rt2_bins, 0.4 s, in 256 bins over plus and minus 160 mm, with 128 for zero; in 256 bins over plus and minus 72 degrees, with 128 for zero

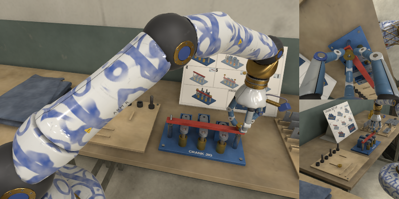R 468 -436 104, -1 1 -100, -49 87 1, 24, tips 0 -20 146, 18 10 146, -17 11 147. Base. Camera -106 -269 537, 81 20 -54, 24 -97 0

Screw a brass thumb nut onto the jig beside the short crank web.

0 128 128 128 127 129 46 239 128 132 126 123 126 124 132 125 125 128 128 128
